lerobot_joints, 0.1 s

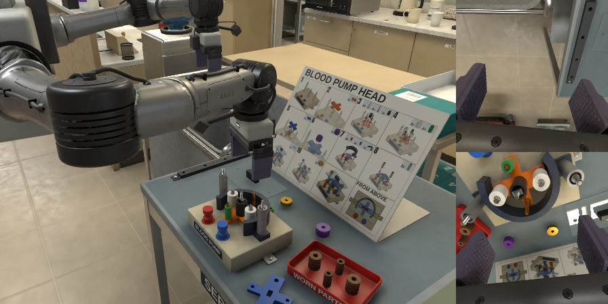R joints 116 73 -119 109 95 -84 34, 455 -433 170, 0 0 -100, 1 100 0, 94. L joints 96 14 -84 89 96 -98 75, 520 -8 250, 0 0 -100, 0 -100 0, 94. Torso joints 323. Base. Camera 155 -1045 563, 33 81 -48, 92 -38 -1
{"right_j1.pos": 115.7, "right_j2.pos": 73.3, "right_j3.pos": -119.1, "right_j4.pos": 108.8, "right_j5.pos": 95.5, "right_j6.pos": -83.6, "right_j7.pos": 33.6, "right_grip.pos": 100, "left_j1.pos": 96.5, "left_j2.pos": 14.2, "left_j3.pos": -84.1, "left_j4.pos": 88.7, "left_j5.pos": 96.3, "left_j6.pos": -97.6, "left_j7.pos": 75.3, "left_grip.pos": 100, "t1.pos": 323.5, "forward.pos": 0.0, "left.pos": 0.0, "turn_left.pos": 0.0}

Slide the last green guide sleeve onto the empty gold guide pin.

{"right_j1.pos": 115.2, "right_j2.pos": 72.5, "right_j3.pos": -119.1, "right_j4.pos": 107.8, "right_j5.pos": 95.6, "right_j6.pos": -83.1, "right_j7.pos": 33.4, "right_grip.pos": 57, "left_j1.pos": 96.5, "left_j2.pos": 14.2, "left_j3.pos": -84.1, "left_j4.pos": 88.6, "left_j5.pos": 96.3, "left_j6.pos": -97.7, "left_j7.pos": 75.3, "left_grip.pos": 100, "t1.pos": 323.5, "forward.pos": 0.0, "left.pos": 0.1, "turn_left.pos": 0.0}
